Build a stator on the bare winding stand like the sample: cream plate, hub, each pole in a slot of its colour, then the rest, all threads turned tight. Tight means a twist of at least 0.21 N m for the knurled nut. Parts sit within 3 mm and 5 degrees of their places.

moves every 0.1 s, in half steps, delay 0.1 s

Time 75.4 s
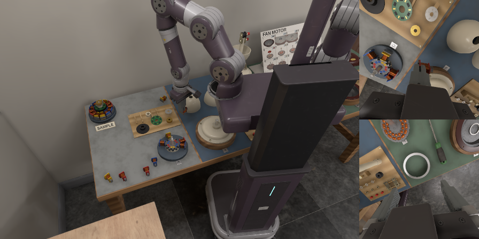C547 R672681490500600500600500508094e655560466 L501708459500600502572499569002e491582463

L445500377496490501500
L445500377498490501500
L446504381498490501500
L453520397497492503500
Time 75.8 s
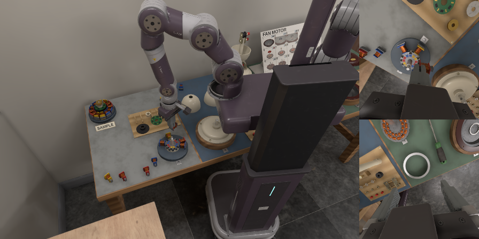C547 R672681490500600501600500508094e655560466 L489708434500600501568499574002e485582432

L462540420496494501500
L476548451498496501500
L489546478
L496528495
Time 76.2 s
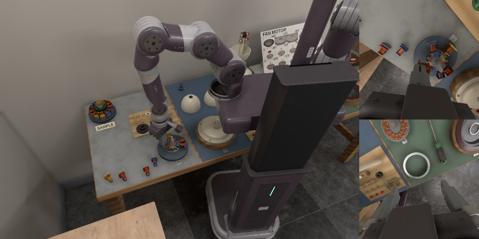C547 R672681490500600501600500508094e655560466 L481715416500600501564500577002e482588416

hold
hold
hold
hold
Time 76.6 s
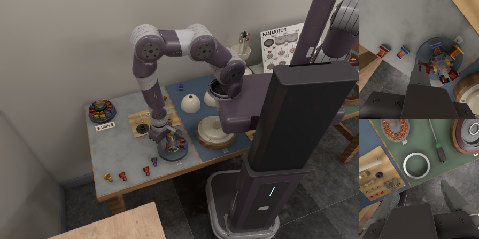C547 R672681490500600501600500508094e655560466 L480719415499600500564500577002e481592415

hold
L503500501
L503500503
hold
hold
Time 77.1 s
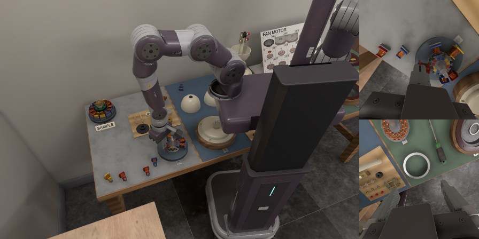C547 R672681490500600501600500508094e655560466 L480719416499600500564500577002e481592415

hold
L502512499
L502526499
L502530499
L503524501
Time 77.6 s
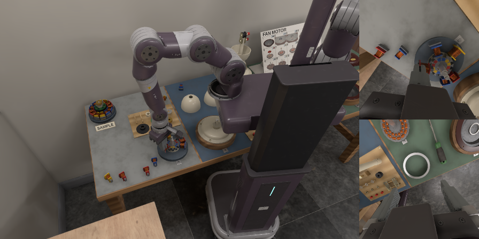C547 R672681490500600501600500508094e655560466 L481722416499600500564500577002e479595415

L501512502
hold
L502498499
hold
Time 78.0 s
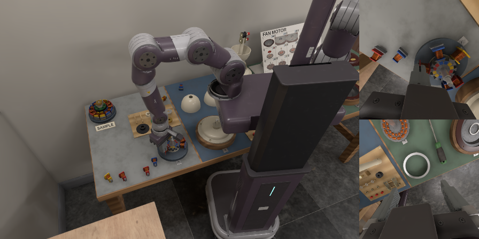C547 R672681490500600501600500508094e655560466 L481726416499600500564500577002e478599414

L502500499
L501508502
L501514502
L501512502
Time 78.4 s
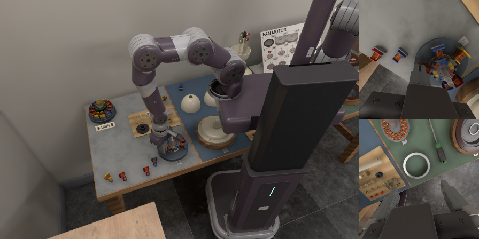C547 R672681490500600501600500508094e655560466 L481726416499600500564500577002e478599414

L500506500500500500513
hold
hold
hold
